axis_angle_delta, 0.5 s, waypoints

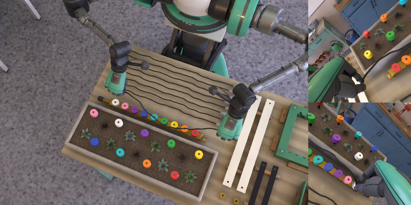R 488 -138 155, -16 -2 -99, 99 1 -16, 0, tips 14 42 126, 16 54 126, 6 45 64, -10 43 57, -22 42 51. L 505 290 163, -11 2 -99, -99 6 11, 0, tips 16 -39 125, 17 -55 126, 6 -45 64, -10 -43 57, -22 -42 52. Base. Camera 903 270 1413, -31 -20 -93, -40 92 -7

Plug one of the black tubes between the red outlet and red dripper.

right position: 2.2 6.5 4.1; rotation: 0.94 0.25 -0.22 20.3; thumb: 0.1 1.3 -0.4; index: 0.2 -1.4 -0.4; middle: 0.0 -0.1 -0.1; ring: 0.0 0.0 0.0; little: 0.0 0.0 0.0
left position: 3.3 3.3 4.2; rotation: -0.92 0.28 0.26 20.5; thumb: 0.1 -1.2 -0.3; index: 0.2 1.2 -0.3; middle: 0.0 0.0 0.0; ring: 0.0 0.1 0.1; little: 0.1 0.0 0.1
base: 0.0 0.0 0.0
